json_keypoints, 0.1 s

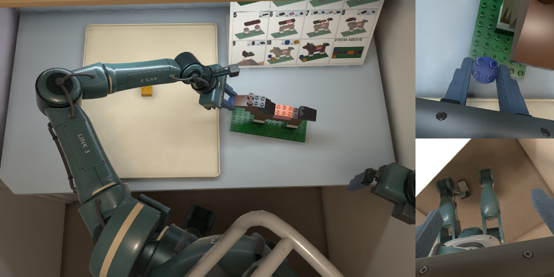R 316 -169 376, 0 0 -100, 0 -100 0, 110. L 485 196 63, 18 -53 -83, -95 -31 -1, 30. Base. Camera 112 84 1028, 24 12 -96, 45 -89 0
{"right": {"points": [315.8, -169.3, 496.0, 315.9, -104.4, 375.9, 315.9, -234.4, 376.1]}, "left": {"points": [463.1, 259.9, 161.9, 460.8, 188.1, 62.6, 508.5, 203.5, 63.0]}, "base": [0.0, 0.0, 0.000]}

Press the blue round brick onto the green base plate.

{"right": {"points": [315.9, -169.5, 495.9, 315.9, -104.5, 375.9, 315.9, -234.5, 375.9]}, "left": {"points": [475.8, 249.3, 147.9, 477.8, 179.1, 48.6, 515.8, 191.0, 49.0]}}
